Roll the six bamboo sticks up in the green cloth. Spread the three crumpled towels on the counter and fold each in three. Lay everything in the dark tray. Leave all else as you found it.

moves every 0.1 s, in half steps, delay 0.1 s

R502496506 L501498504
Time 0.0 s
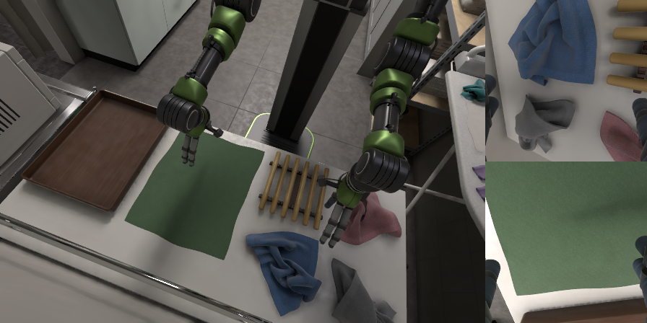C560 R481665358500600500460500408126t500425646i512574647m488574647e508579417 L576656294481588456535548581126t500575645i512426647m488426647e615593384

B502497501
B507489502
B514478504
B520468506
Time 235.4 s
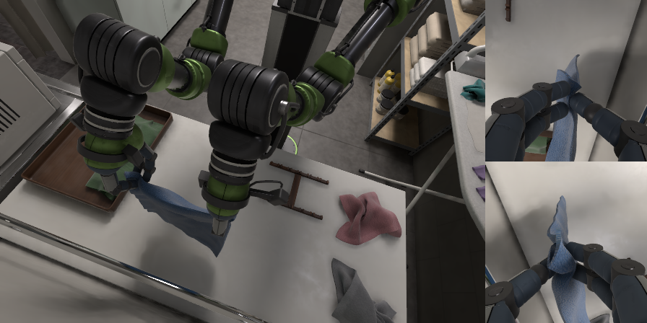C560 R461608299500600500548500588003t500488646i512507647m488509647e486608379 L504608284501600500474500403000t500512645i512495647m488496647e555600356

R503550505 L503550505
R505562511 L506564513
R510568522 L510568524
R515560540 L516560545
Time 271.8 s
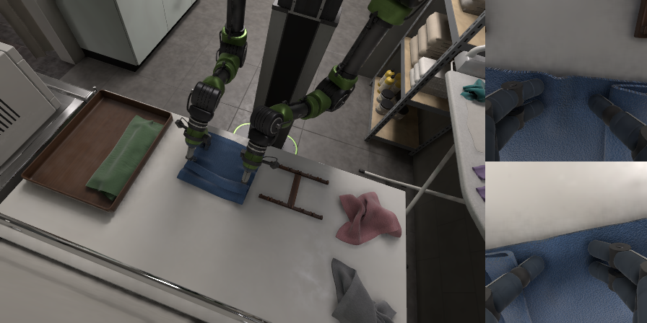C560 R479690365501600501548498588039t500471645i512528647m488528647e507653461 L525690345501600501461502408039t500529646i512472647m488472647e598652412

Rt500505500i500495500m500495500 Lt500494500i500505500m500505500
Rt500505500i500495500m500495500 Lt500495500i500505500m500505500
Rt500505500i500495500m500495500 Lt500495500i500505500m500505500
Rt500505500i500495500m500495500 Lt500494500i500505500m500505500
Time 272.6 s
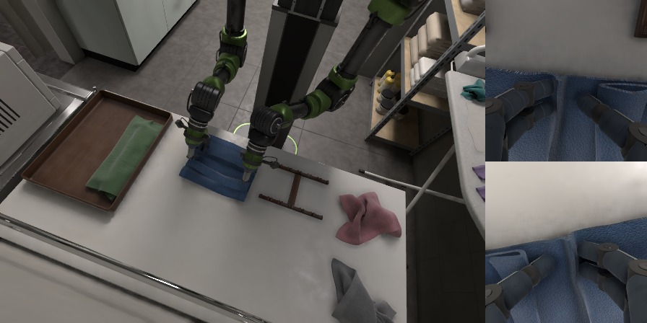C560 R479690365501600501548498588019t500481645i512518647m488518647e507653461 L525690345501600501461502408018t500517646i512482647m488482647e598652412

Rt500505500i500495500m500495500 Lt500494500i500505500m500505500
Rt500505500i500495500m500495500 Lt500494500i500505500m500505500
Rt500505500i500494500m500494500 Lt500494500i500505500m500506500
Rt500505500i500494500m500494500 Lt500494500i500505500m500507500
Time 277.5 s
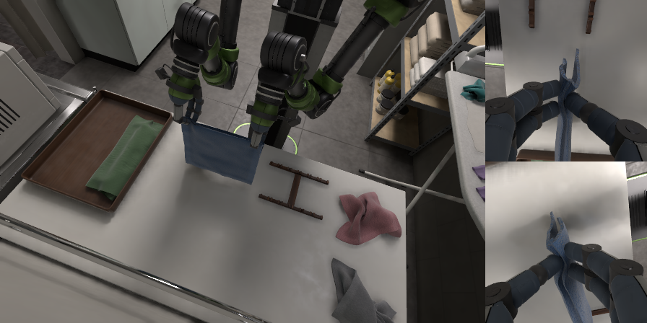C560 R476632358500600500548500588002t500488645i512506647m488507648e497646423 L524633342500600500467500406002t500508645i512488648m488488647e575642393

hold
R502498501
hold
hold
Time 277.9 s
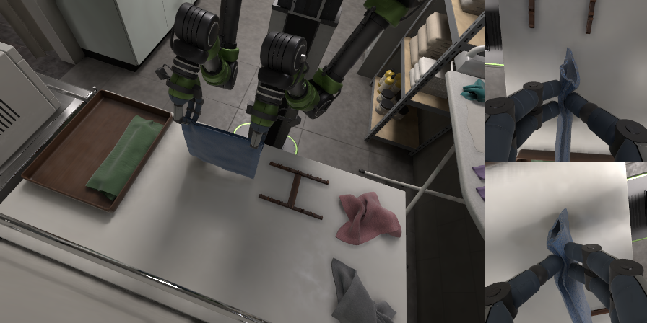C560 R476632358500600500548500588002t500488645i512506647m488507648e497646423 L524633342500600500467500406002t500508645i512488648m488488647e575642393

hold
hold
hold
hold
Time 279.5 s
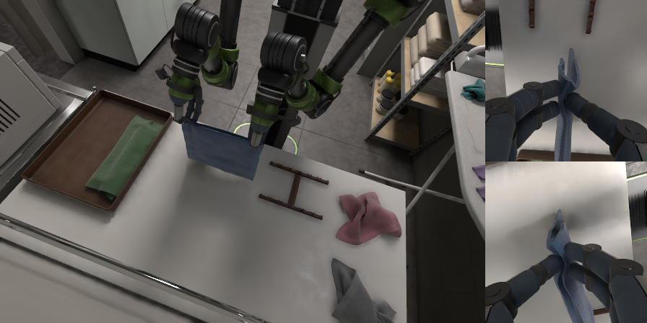C560 R476632358500600500548500588002t500488645i512506647m488507648e497646423 L524633342500600500467500406002t500508645i512488648m488488647e575642393

hold
hold
hold
hold
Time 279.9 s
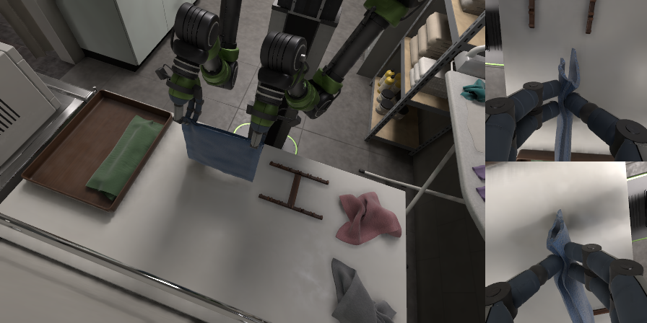C560 R476632358500600500548500588002t500488645i512506647m488507648e497646423 L524633342500600500467500406002t500508645i512488648m488488647e575642393

hold
hold
hold
hold
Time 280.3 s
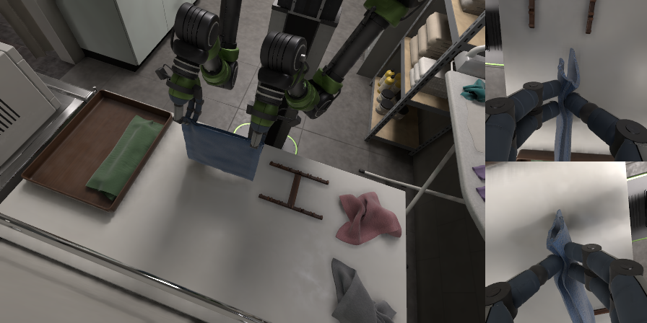C560 R476632358500600500548500588002t500488645i512506647m488507648e497646423 L524633342500600500467500406002t500508645i512488648m488488647e575642393

hold
hold
hold
hold
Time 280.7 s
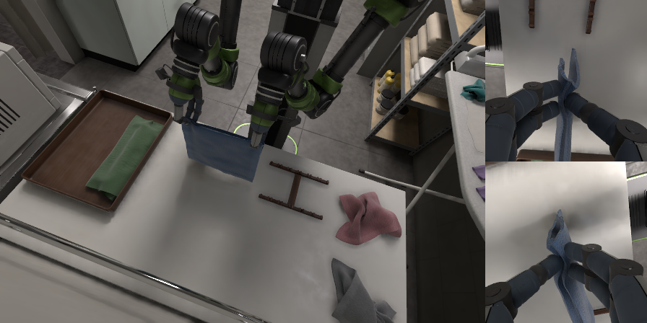C560 R476632358500600500548500588002t500488645i512506647m488507648e497646423 L524633342500600500467500406002t500508645i512488648m488488647e575642393

hold
hold
hold
hold
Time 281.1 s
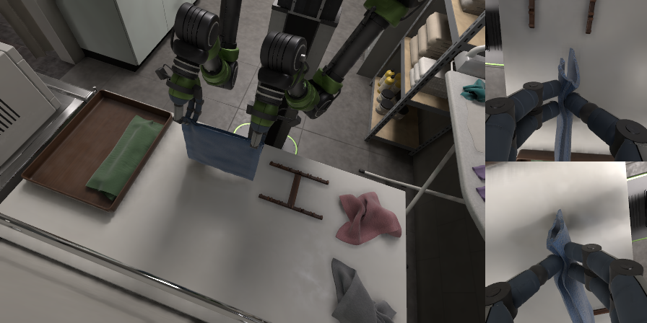C560 R476632358500600500548500588002t500488645i512506647m488507648e497646423 L524633342500600500467500406002t500508645i512488648m488488647e575642393

hold
hold
hold
hold
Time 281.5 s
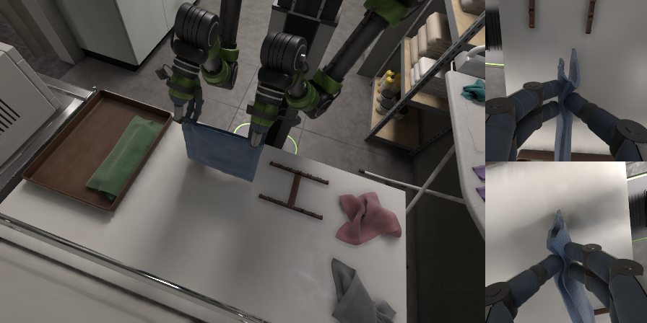C560 R476632358500600500548500588002t500488645i512506647m488507648e497646423 L524633342500600500467500406002t500508645i512488648m488488647e575642393

hold
hold
hold
hold
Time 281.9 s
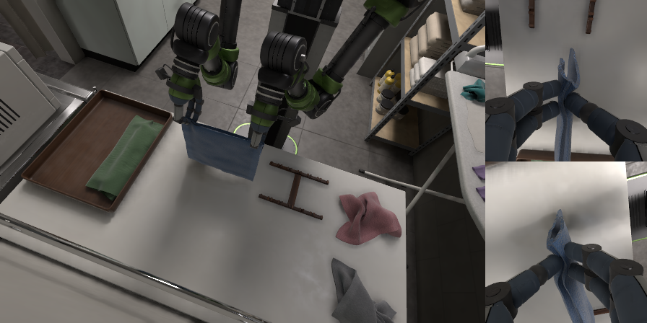C560 R476632358500600500548500588002t500488645i512506647m488507648e497646423 L524633342500600500467500406002t500508645i512488648m488488647e575642393

hold
hold
hold
hold
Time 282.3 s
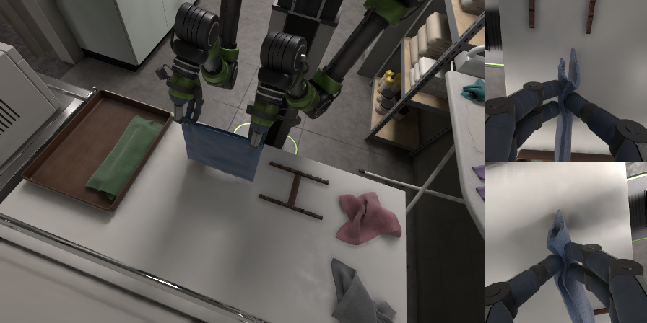C560 R476632358500600500548500588002t500488645i512506647m488507648e497646423 L524633342500600500467500406002t500508645i512488648m488488647e575642393

hold
R499498498 L501498498
R498498492500502500500 L500498492
R495498483 L495498483
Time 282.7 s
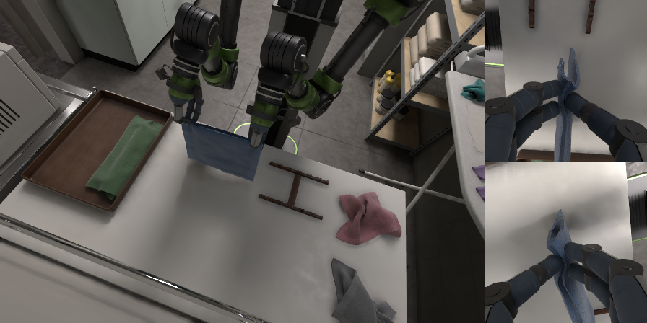C560 R476632357500600500548500588002t500488645i512506647m488507648e497646422 L524632341500600500467500406002t500508645i512488648m488488647e574642393

R491500473 L493500473
R488500462500502500500 L488500462
R484500455 L486502454
R482504447 L484504446
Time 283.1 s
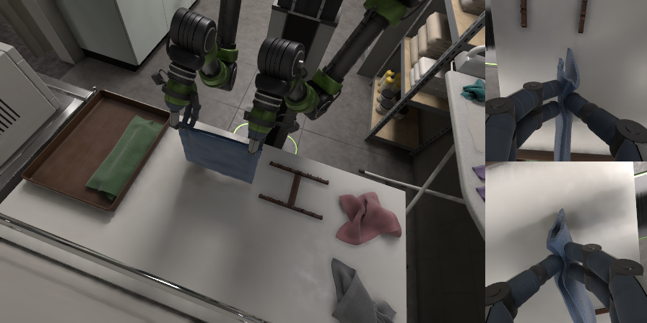C560 R474633351501600501549499587002t500488645i512506647m488507648e496644418 L521633335500600500467500406002t500508645i512488648m488488647e573640390

R481508443498502501500 L483510444
R483518442 L483516442
R481524445 L483524444
R482532449 L484530446
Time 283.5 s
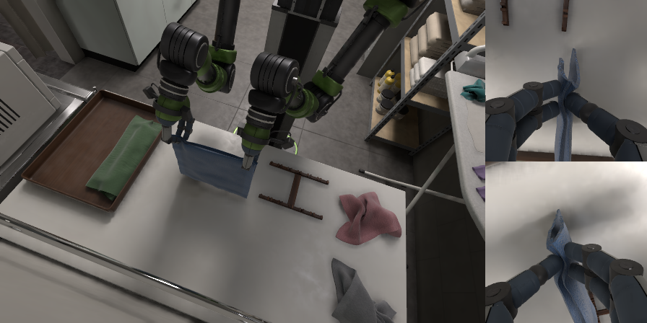C560 R471636341501600500550499587002t500488645i512506647m488507648e495642414 L518636325500600500467500406002t500508645i512488648m488488647e571637385

R483534451 L485536450
R485538452 L485540452
R486542454 L486544456
R487546458 L487546458
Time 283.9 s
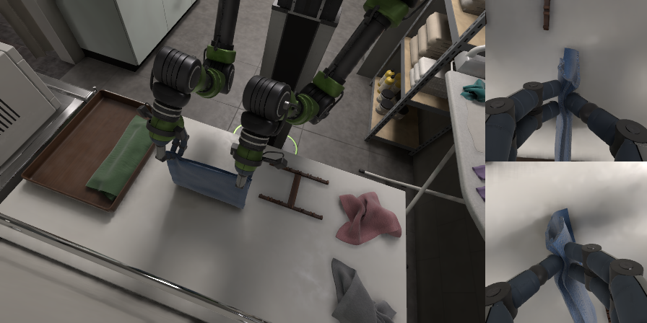C560 R467643331501600500550499587002t500488645i512506647m488507648e494641412 L515644315500600500467501406002t500508645i512488648m488488647e571636382

R487548460 L487548460
R487546460 L487548458
R487546458 L489548457
R485546458 L489548457
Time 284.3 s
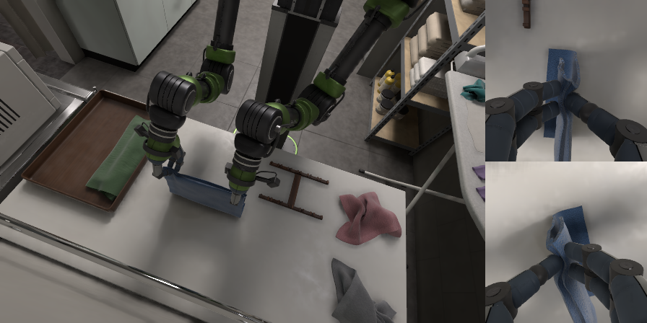C560 R465651324501600500550499587002t500488645i512506647m488507648e493640411 L512651308500600500467500405002t500508645i512488648m488488647e571635380

R485548460 L487548460
R488546462 L488546462
R489542466 L489544466
R490536472 L492536471
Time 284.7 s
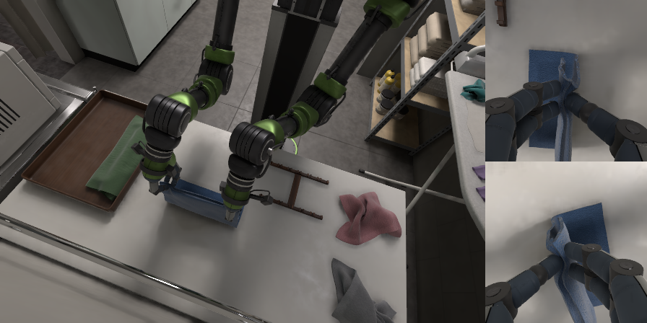C560 R462660317501600500550499587002t500488645i512506647m488507648e492639409 L510660301500600500467500406002t500508645i512488648m488488647e571633378

R492528477 L494530477
R496520485 L498522484
R497512490 L499514490
hold
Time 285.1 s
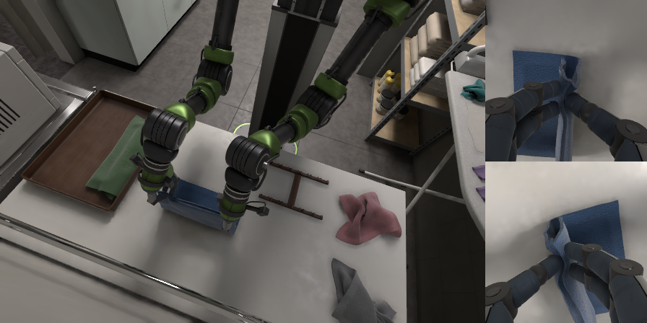C560 R461664313501600500550500587002t500488645i512506647m488507648e492638407 L509665297500600500467500406002t500508645i512488648m488488647e570632376

R502502499
hold
R502500501501500502500
R501498502
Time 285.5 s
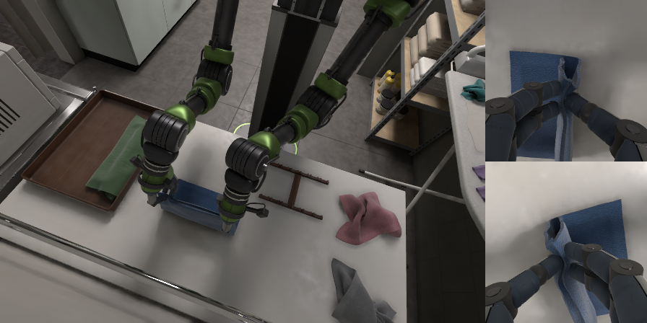C560 R461665313500600500550500587002t500488645i512506647m488507648e492638407 L509665297500600500467500406002t500508645i512488648m488488647e570632376

hold
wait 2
R502500508498500501500 L503500505498500501500
R505502511495500503500 L504502509494500502500
R508508521489500507500 L507508519488500503500
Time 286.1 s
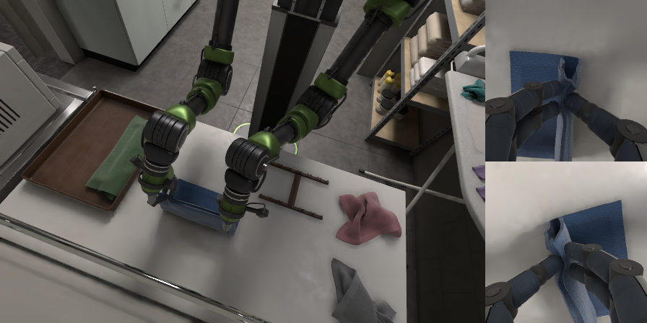C560 R461665314500600499550501587002t500488645i512506647m488507648e492639408 L509665297500600499467499406002t500508645i512488648m488488647e571633377

R512510528484500508500 L509512527483500505500
R514516536480500511500 L513518534477500508500
R514520538477502514500 L515520535473498509500
R514524538473502515500 L515524535470500510500
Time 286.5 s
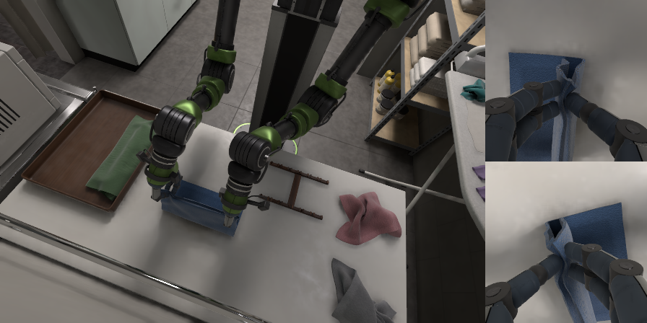C560 R463668319493599488549514586002t500488645i512506647m488507647e496645419 L510668302496599486468486406002t500508645i512488647m488488647e576640386

R514528536471500516500 L513526532470500510500m500514494
R513530532469500516500 L512530530468500511500
R510530530470500518500i500488494 L512530530468500513500
R510532530470500518500 L512532530468500513500
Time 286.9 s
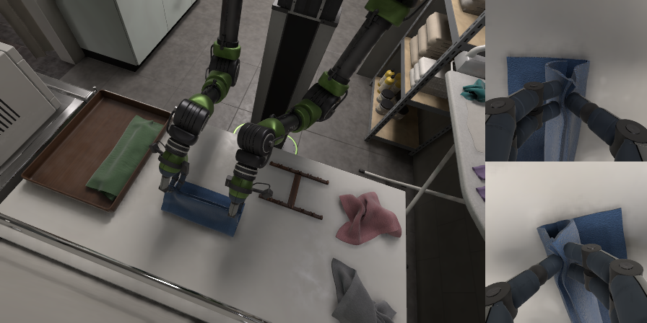C560 R465673324483594470547534581002t500487645i512506647m488507647e501651436 L512673307489594468469466411002t500508645i512488647m488489647e585647398

R511532532472500518500 L512534530468500511500
R513534532471500516500 L512534530468500511500
R511536532473500515500 L512536530470500510500
R510536528473500515500 L512536528472500510500
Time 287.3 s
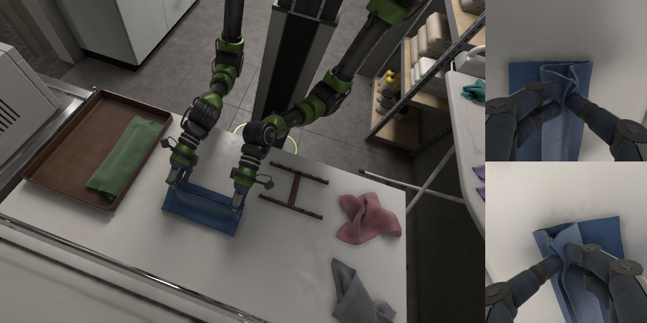C560 R467679329474585455543552574001t500487645i512505647m488506647e505653451 L514679311483585450472448419002t500509646i512489647m488489647e594651408

R509534527477502514500m500487494 L511534526475500509500
R508528521480502511500 L510530522479500508500
R507522517484500510500 L509524518483500507500
R503516512489500507500 L506516513486500504500
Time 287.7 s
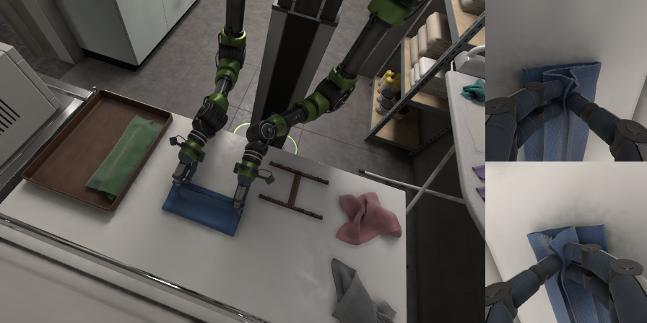C560 R468684333468577444539564567001t500487645i512505647m488506647e506653461 L515684315479577439475436427002t500509646i512489647m488489647e600652413

R503512510493500504500 L504512509492500502500
hold
hold
hold
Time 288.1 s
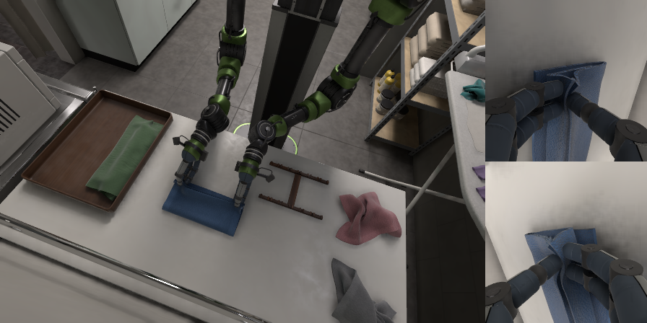C560 R468685334467575442537567565001t500487645i512505647m488506647e507653463 L515685316478575437475433430002t500509646i512489647m488490646e602652415

hold
R501498502499500502500 L502498501498498501500
R501498504497500503500 L503498503496500501500
R502500508495500503500 L504500507494500502500
R503500510495500503500 L505500511492500502500
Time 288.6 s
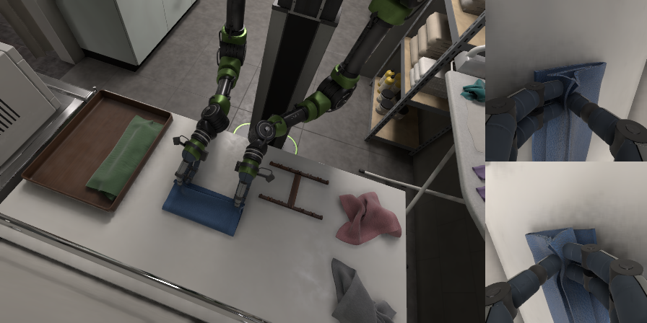C560 R468685334466573441536568564001t500487645i512505647m488506647e507653463 L515685317478573436476432431002t500509646i512489647m488490646e602653415

R504500514493502504500 L508500514490500503500
R504498515491502504500 L508500516491500504500
R506498515489500507500 L508500516491500504500
R506498513491500506500 L508500514491500504500t500483492
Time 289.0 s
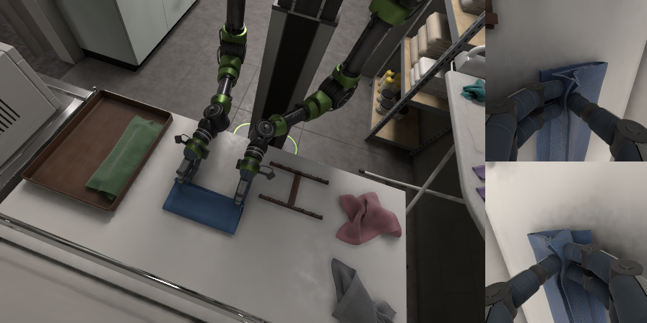C560 R469685336465570438535571561001t500487645i512505647m488506647e507653467 L516685319477570432477429434002t500509646i512489647m488490646e605653417

R503500510493500504500 L505500511
L504500507496500501500
R499500504
hold
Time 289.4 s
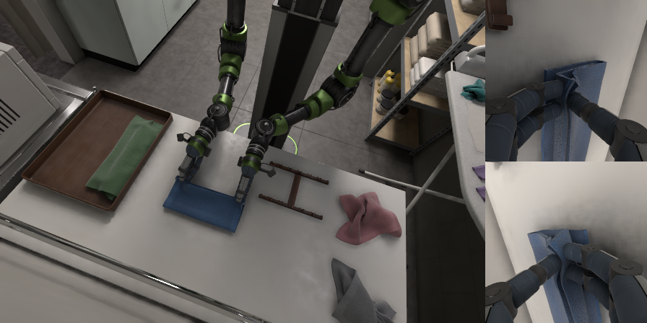C560 R469685337464567435534574558001t500487645i512505647m488506647e507652468 L516686320476567430478426437002t500509646i512489647m488490646e606653418

L502498501
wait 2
R501498504t500513494i500491495m500491495 L502496501t500486493i500511495m500510496
R501496504t500503497i500503498m500502498 L503496503t500499497i500500498m500500499
R502494506t500490500i500516500m500515500 L503494503t500513499i500489499m500488500
Rt500486500i500520500m500519500 L503494505t500517500i500485500m500484500
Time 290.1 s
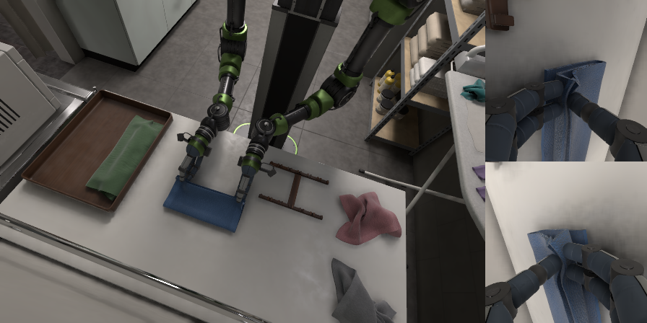C560 R470685337463567436534574558006t500486644i512509646m488510646e507652469 L517685320476567430478426437007t500512645i512487646m488488646e606653418

R501494504t500485501i500519500m500519500 Lt500518500i500484500m500484500
R501494504t500492500i500510500m500511500 L502496506t500510500i500491500m500491500
R501494504t500497500m500504500 L502496506i500497500m500497500
R502496506 L502494506t500500501
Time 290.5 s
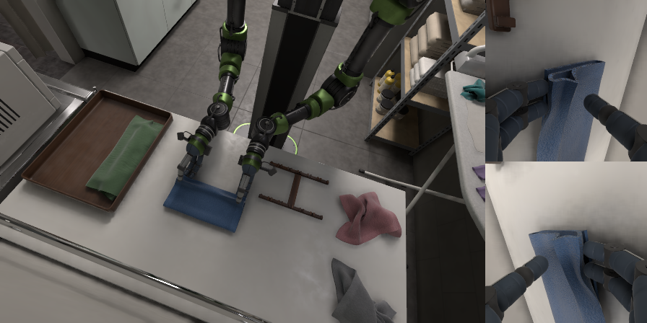C560 R470684338463567436534574558036t500473645i512526646m488527646e507652469 L517684321476567430478426437037t500528645i512473646m488473646e607653418

R503496505 Lt500499500
R503496505 L503494503
R503494503 L503496503
R501494504 L503494505
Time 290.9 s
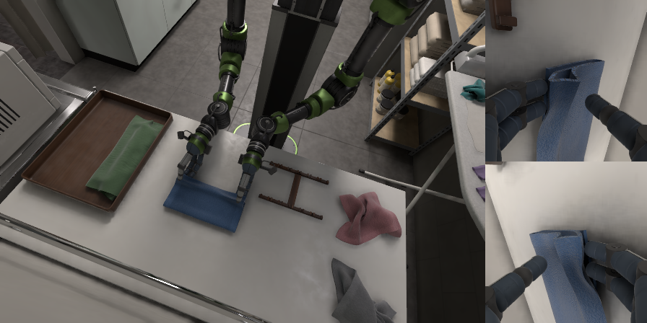C560 R470684338463567436534574558036t500473645i512526646m488526646e508652470 L517684322476567430478426437036t500527645i512474646m488474646e607653419

R501494504
R502496506 L502494506
R503496503
hold
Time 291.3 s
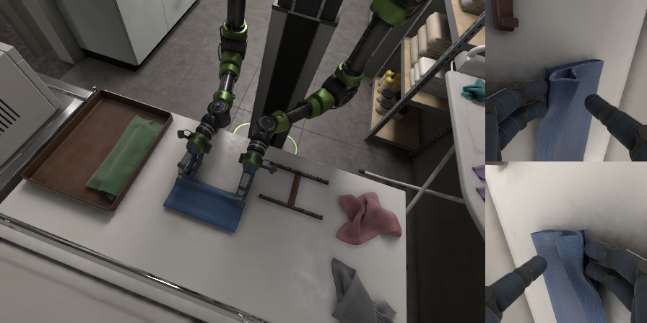C560 R470683339463567436534574558036t500473645i512526646m488526646e508652471 L517683322476567430478426437036t500527645i512474646m488474646e608653419

hold
hold
R502498508t500495500i500505500m500505500 L504498507
R507494517t500487500i500513500m500513500 L506494515
R510486530t500486500i500514500m500514500 L512486528
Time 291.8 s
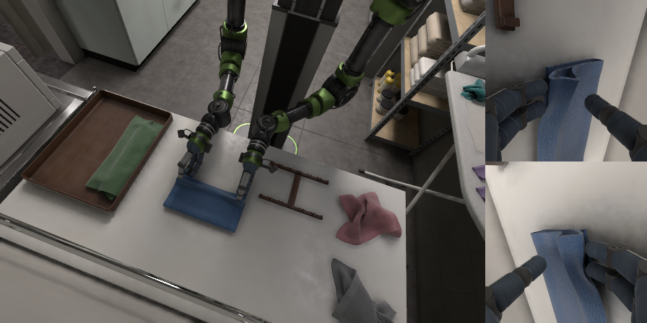C560 R470683340463567436534574558044t500469645i512530646m488530646e508652472 L518683323476567430478426437036t500527645i512474646m488474646e608653419

R514474538i500511500 L514474538500498500500
R511456541504504499500 L519460542506498498500
R504442538509508496500 L524446537511496495500
R497434530513510493500 L526438526519494493500
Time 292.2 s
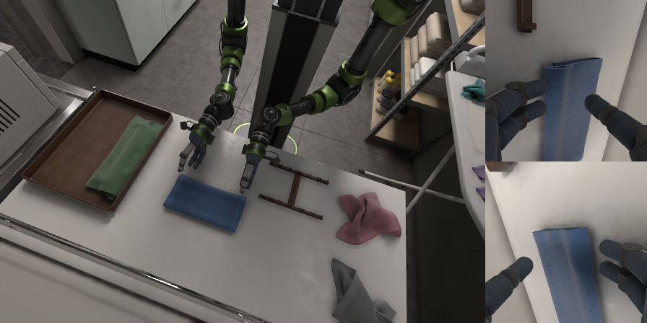C560 R472675347462569439537572559065t500458645i512540646m488540646e508651477 L521675330478570432478429433036t500527645i512474646m488474646e612653422

R495436520513512486500 L525442516521494492500
R495454505502514468500 L523458508519496495500
R496474493490518445500 L521478503514498496500
R496490485478524425500 L523492500512496497500
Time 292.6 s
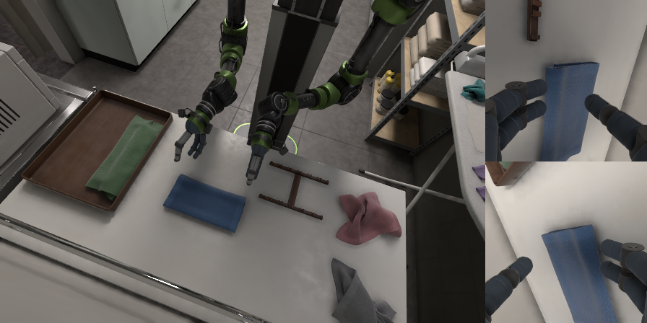C560 R471668348470576442552564557065t500458645i512541646m488540646e508651475 L525669332482578440477437426036t500527645i512474646m488474646e612653422

R497490480471528415500 L526496497512496497500
R497494482468530409500 L528496497512496497500
R497492482466534410500 L530494496512496497500
R498494484468536409500 L531496498511496495500
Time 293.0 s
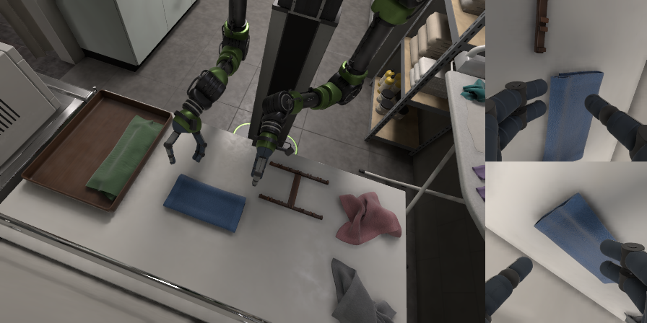C560 R471667344503570429591528531065t500458645i512541646m488540646e510652470 L530669331485582446478443420036t500527645i512474646m488474646e612653422

R498494486470540411500 L531496498511496495500
R498496486473542412500 L529496499512498497500
R500498485475546412500 L528496497512496497500
R500498485477548413500 L528496497512496497500
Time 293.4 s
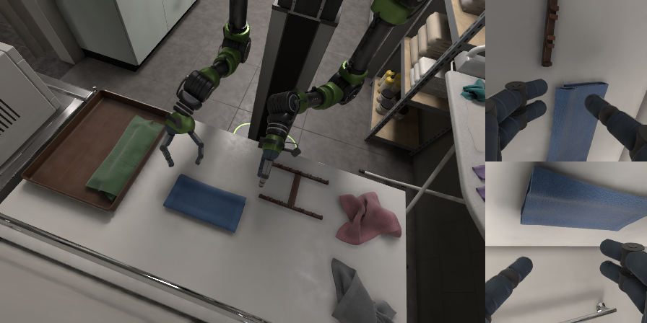C560 R471666341516551415597478505065t500458645i512541646m488540646e510652467 L535668331488587451479450416036t500527645i512474646m488474646e612653422

R503498487477550413500 L530496496512496497500
R503498487480552414500 L531496498512498497500
R503500487480556416500 L531496498512498497500
R502500485484556415500 L529496499514496496500
